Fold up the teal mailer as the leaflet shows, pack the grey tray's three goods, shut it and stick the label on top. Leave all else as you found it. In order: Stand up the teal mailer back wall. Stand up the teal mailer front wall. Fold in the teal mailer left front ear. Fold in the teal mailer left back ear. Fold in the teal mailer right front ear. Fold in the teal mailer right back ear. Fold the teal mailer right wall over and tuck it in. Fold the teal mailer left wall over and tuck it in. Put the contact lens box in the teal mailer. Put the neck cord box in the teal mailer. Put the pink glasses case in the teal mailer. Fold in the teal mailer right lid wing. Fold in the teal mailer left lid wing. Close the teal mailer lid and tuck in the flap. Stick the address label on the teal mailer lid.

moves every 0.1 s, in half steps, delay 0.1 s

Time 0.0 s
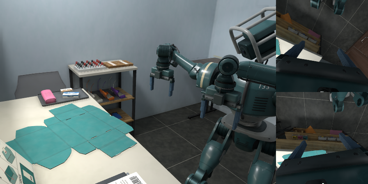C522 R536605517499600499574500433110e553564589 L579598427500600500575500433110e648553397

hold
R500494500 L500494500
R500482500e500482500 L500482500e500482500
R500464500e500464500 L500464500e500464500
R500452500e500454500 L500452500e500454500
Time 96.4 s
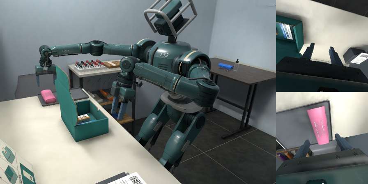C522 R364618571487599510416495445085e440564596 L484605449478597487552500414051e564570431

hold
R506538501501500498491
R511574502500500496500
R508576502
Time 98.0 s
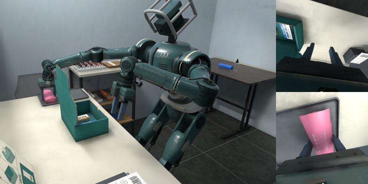C522 R365640570486599510416494446062e439574596 L483605449478597487552500414051e564570431

R500500500500500500490
R500500500500500500490
hold
hold
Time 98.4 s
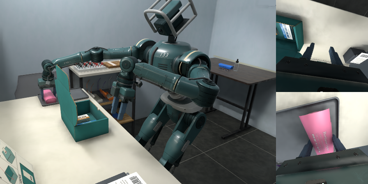C522 R364640570486599510416494446062e439574596 L483605449478597487552500414051e564570431

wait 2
R500464500
R500428500
R500408500
R500416500
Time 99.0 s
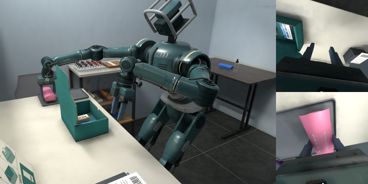C522 R364630570486599510416494445062e439568598 L483605449478597487552500414051e564570431

R500446500
hold
hold
hold
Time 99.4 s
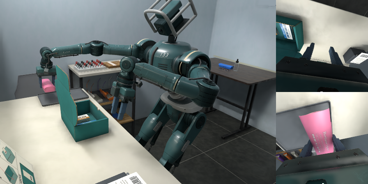C522 R365621570486599510416494446062e439564598 L483605449478597487552500414051e564570431

hold
hold
R526484492e500472535
R556466484501500498500
R573458483
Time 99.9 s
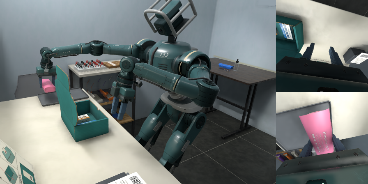C522 R368619569486599510416494445062e440559605 L483606449478597487552500414051e564570431

R589466479500502496500
R607474473
R621482469503502495500
R623486466503502495500
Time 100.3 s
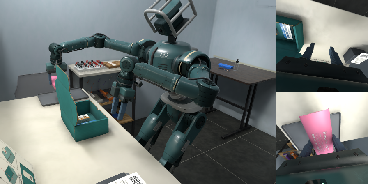C522 R385613565487599511416495446062e441554615 L483606449478597487552500414051e564570431

R617490460503502495500
R608492448
R588496422502502497500e498482457
R569500399e493484421
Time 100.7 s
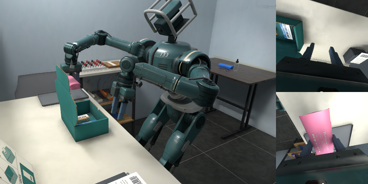C522 R409611557490599513415498447062e443550619 L483605449478597487552500414051e564570431

R558502388e494490404
R556502387e501492401
R556500387
R556502387
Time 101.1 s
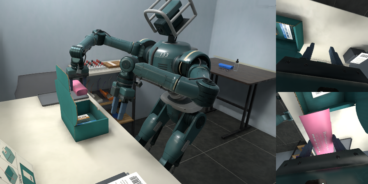C522 R424611532491599514415500447062e443547595 L483606449478597486552500414051e564570431

R557506385
R555510388
R555512388
R552516393
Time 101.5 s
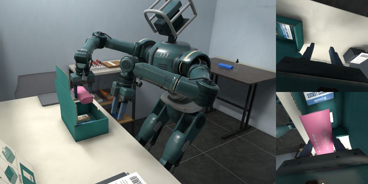C522 R435612511491599514415500447062e447549578 L483605449478597486552500414051e564570431

R532536426498500499500
R506560466
R486574492
R484572495
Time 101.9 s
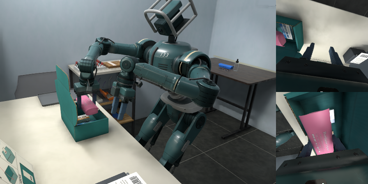C522 R442620495492599514415500447062e453556562 L484605449478597487552500414051e564570431

R490556497
R498536499
R500524500
R500522500
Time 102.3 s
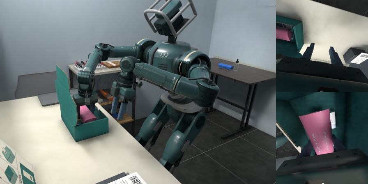C522 R440632495492599513415500447062e453563560 L483605449478597487552500414051e564570431

R500514500
R500506500500500500513
hold
hold
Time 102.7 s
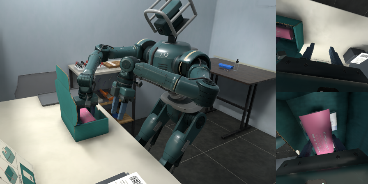C522 R440634495492599513415500447067e453564560 L484605449478597487552500414051e564570431

hold
hold
hold
R502458501
R507418504e499450509
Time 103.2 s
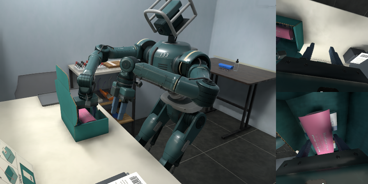C522 R440632495492599513415500447075e453563560 L483606449478597487552500414051e564570431

R514398508e501432517
R517406515500500500497e499442521 L498498499502494501500
R510426522495502497500 L492484493518464506500
R500448531488502493496 L485468486535432512500
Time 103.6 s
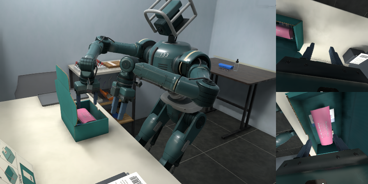C522 R443614497492599512415499447072e453553563 L483605449478597487555502417051e564570431

R494460534486500489500 L482460483544416512500
R494462534486500489497 L481460482545414510500
R495462532486500489500 L480462483547414507500
R494460534485500491497 L479462485547414503503
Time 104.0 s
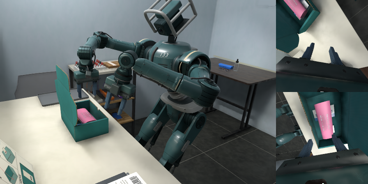C522 R442605504499600502415500448065e448548576 L479597445472596503590527467051e564570431

R494460534485500491500 L478464489548416498500
R492460533485500491500 L477464491550416497500e492490502
R486466531487500490500 L477468491552418494500e493488503
R478470529491500492497 L476468490553418490500
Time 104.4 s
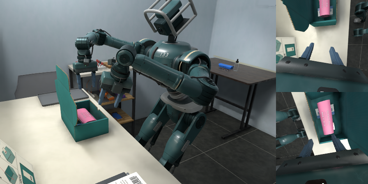C522 R440596512506599489415500448062e444546592 L474588443465591521587524544054e563568431

R469476528492500493500 L474470494554420483500
R460476528493500496500 L474470496556422480500
R458480528494500494500 L474472496557424478500
R459480527496500495500 L472472497557424475503
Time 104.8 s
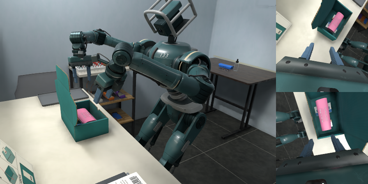C522 R433591517510598485415500448059e443547597 L470583441461586534554492584054e559567432

R460480525496500495500 L469474500557426471500
R457480526493500496497e499496518 L470476503560430466500
R457480526493500496500 L469478505562432462500
R457478526495502497500 L469478505560434461500
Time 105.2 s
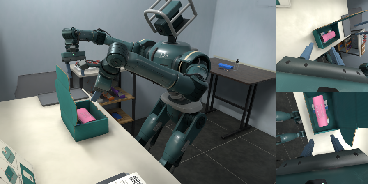C522 R424587522513597480415501447056e442547602 L463577441457576548501447585057e554566433

R459478527496500495500 L468480507561436457500
R459478527494500494500 L467480508563440453500
R457480526493500496500 L465482512562444451500
R457482521495500497500 L465482512561446448503
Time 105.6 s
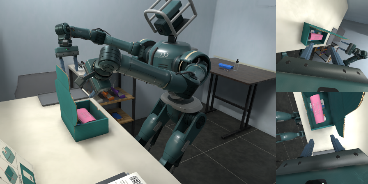C522 R414582528517596476415502448056e442547604 L455572443454564562444425536057e545564437

R457490502 L465484512562448446500
R455500482 L464486514563450445500
R452504471 L461488514564454440500
R452504471 L460488516563458437500
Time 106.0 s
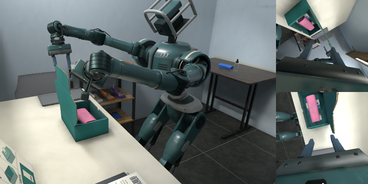C522 R406581527518595475415503447056e442548598 L449569445453552571417446485060e539564440

R452504471497502505500 L460488520566460437500
R455504473495504509500 L464490518560462443500
R471502483 L477494512539474462500
hold
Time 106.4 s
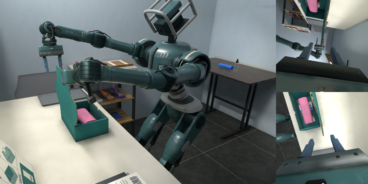C522 R397582521515595473414499449056e445549583 L441567449451538578415498448060e529563447

R498500499499500502500
L500500500
hold
R501502498500500500497 L498502503
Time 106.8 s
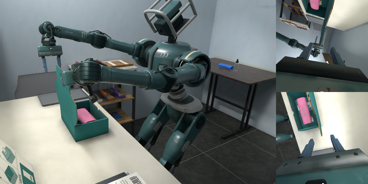C522 R396582521514595472414498449056e446549581 L441567449450537578416501446060e529563447

R506520494501500498500 L491508515500502500500
R509538489502500497496 L482516531501502498497
R510550487502498497500 L475520541
R507548488502498497500 L475518541500502500497
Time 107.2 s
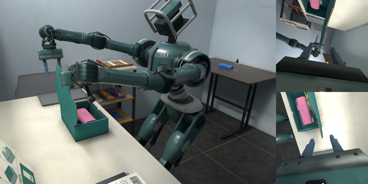C522 R398588519516595473414500448051e445552582 L437570455451537579415502447057e528565447

R509548489 L478518541
R508546486502500497500 L479518539500502500500
R506530494 L486512524
hold
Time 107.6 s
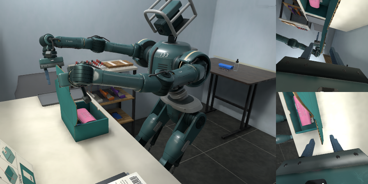C522 R399597517518595475415502448051e444556581 L433573462452537580415502448055e527568448

hold
R500500500500500500460 L501500498500500500460
R499500497500500500460 L501500498500500500460
R501500498500498500460 L500500500500500500460
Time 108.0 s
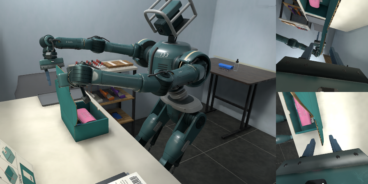C522 R399597517518595475415502448043e444556581 L433573462452537580415502448049e526568449

R500500500500500500462 L500500500500500500460
R499500502500500500500 L500500500500500500464
hold
hold
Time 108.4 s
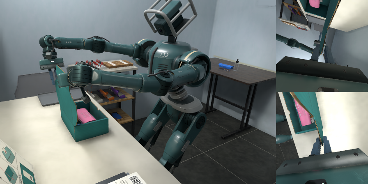C522 R399597517518595475415502448003e444556581 L433573462452537580415502448009e526568449

hold
hold
hold
L509500505488500521500
L517502510475500541500
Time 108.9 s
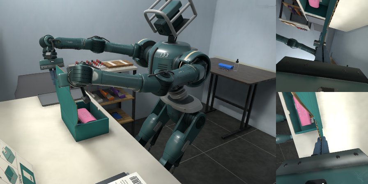C522 R399597517518595475415502448002e444556581 L433573462452537579415502448002e526568449

L525504513468500553500
L524508514465502558500
L524512514463502562500
L523516512462502564500
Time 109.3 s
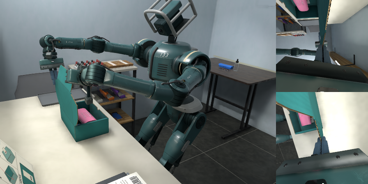C522 R399597517518595474415502447002e444556581 L436574464439535571421463451002e541575439

L522518511462504564500
L518522509463504562500
L515524509463502562500
L514526508462502564500
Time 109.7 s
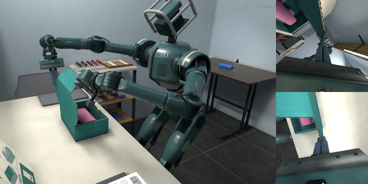C522 R399597517518595475415502447002e444556581 L441578467425521562452417470002e556589435

L511528504462502564500
L508528502463502562500
L504528500463502562500
L500530500463502562500
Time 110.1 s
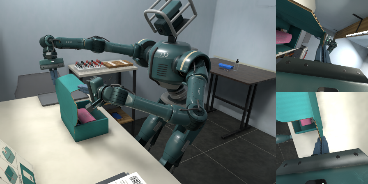C522 R399597517518595475415502447003e444556581 L443583468419505559489401493002e560600438

L497530498463502562500
L493528496463500562500
L494522494472500546500
L498510496487498522500
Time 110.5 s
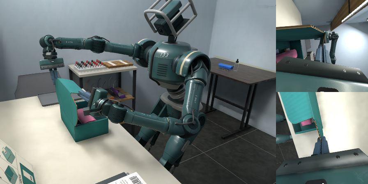C522 R399597517518595475415502447002e444556581 L442589468423484562536410522002e555618450

hold
hold
L501500498502500497500
L504490500514500476500
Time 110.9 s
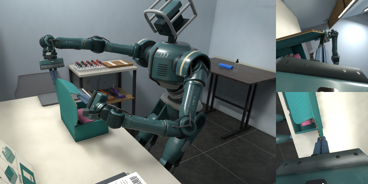C522 R399597517518595474415502447002e444556581 L442590468424482562541412525002e555618450

L505480503528500454500
L507474504534500443500
L505472503536500440500
L503472499536502440500
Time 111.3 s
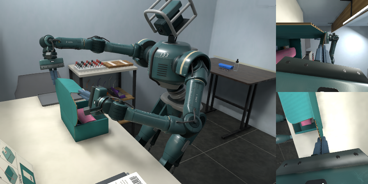C522 R399597517518595475415502448002e444556581 L442586468420496559510401506002e560606441

L499472497535502442518
L495474497536502440500
L497476493534500443523
L511480486522500462500
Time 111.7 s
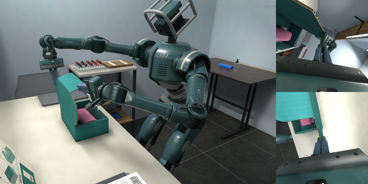C522 R399597517518595475415502448002e444556581 L442581468421512560473405483011e558594436

L527484474509500482510
L536488468502502492500
L536486468503502495505
L533488468503500495500
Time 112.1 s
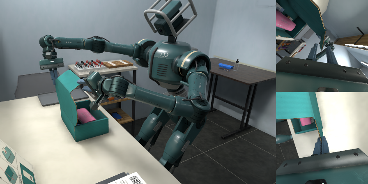C522 R399597517518595475415502448002e444556581 L447577463424520562456414473030e560587434

L533488468497502498500
L525490470464514509500
L514494469429526521503
L503498472413536525500
